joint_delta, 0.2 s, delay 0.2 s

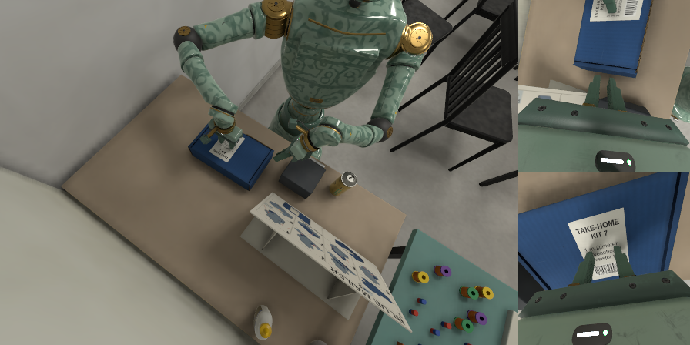R joints 91 63 -85 106 120 -108 99, 474 -334 96, 1 0 -100, -37 -93 0, 36. L joints 66 -2 -50 86 86 -101 -23, 515 -134 149, 16 -60 -79, -84 34 -43, 14. Torso joints 299. Base. Camera 874 -193 897, -36 0 -93, -17 98 7

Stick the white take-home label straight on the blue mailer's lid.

R481498499495480520487500 L502498500495498501498500 B500500500
